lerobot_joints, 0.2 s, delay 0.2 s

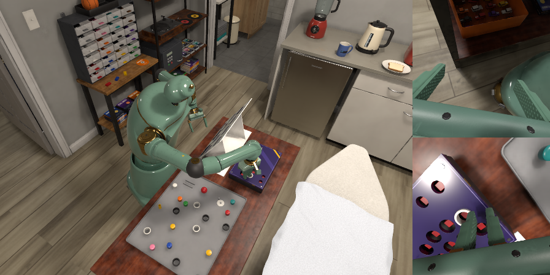R joints 124 23 -96 72 -117 111 -129, 672 -136 801, 0 0 -100, -60 -80 0, 16. L joints -63 28 31 129 109 -39 -79, 209 353 558, 49 -42 -77, -65 -76 0, 110. Torso joints 80. Base. Camera 740 -1015 1930, -23 67 -71, 93 35 3
{"right_j1.pos": 124.1, "right_j2.pos": 22.7, "right_j3.pos": -95.8, "right_j4.pos": 72.5, "right_j5.pos": -117.0, "right_j6.pos": 110.7, "right_j7.pos": -129.3, "right_grip.pos": 15, "left_j1.pos": -62.9, "left_j2.pos": 27.8, "left_j3.pos": 31.4, "left_j4.pos": 128.9, "left_j5.pos": 109.4, "left_j6.pos": -39.0, "left_j7.pos": -78.5, "left_grip.pos": 100, "t1.pos": 79.7, "forward.pos": 0.0, "left.pos": 0.0, "turn_left.pos": 0.0}

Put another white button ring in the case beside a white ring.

{"right_j1.pos": 127.2, "right_j2.pos": 40.7, "right_j3.pos": -96.4, "right_j4.pos": 91.5, "right_j5.pos": -117.3, "right_j6.pos": 112.3, "right_j7.pos": -123.7, "right_grip.pos": 28, "left_j1.pos": -62.9, "left_j2.pos": 27.8, "left_j3.pos": 31.4, "left_j4.pos": 128.9, "left_j5.pos": 109.3, "left_j6.pos": -38.9, "left_j7.pos": -78.5, "left_grip.pos": 100, "t1.pos": 79.8, "forward.pos": -0.1, "left.pos": 0.0, "turn_left.pos": 0.0}
